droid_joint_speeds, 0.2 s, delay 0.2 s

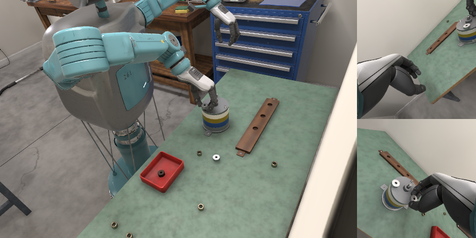R joints 133 28 -118 124 69 -73 109, 486 -108 106, 0 0 -100, 99 -16 0, 15, tips 15 32 124, 24 62 125, 7 63 125. L joints 120 66 -91 129 78 -74 52, 470 230 169, 0 0 -100, -97 25 0, 30, tips 15 -24 125, 23 -70 126, 6 -69 125. Torso joints 235. Base. Camera 722 -700 606, -38 66 -65, 91 39 -14

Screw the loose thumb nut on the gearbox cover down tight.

[-0.20, -0.59, 0.03, -0.99, 1.05, -0.77, 1.38, 1.00, -0.001, 0.012, -0.005, 0.000, 0.000, 0.000, 0.000, 0.000, 0.000, -0.01, 0.01, -0.01, 0.00, -0.01, 0.01, 0.00, 0.68, 0.000, 0.000, 0.000, 0.000, 0.000, 0.000, 0.000, 0.000, 0.000, 0.004, 0.000, 0.000, 0.00]
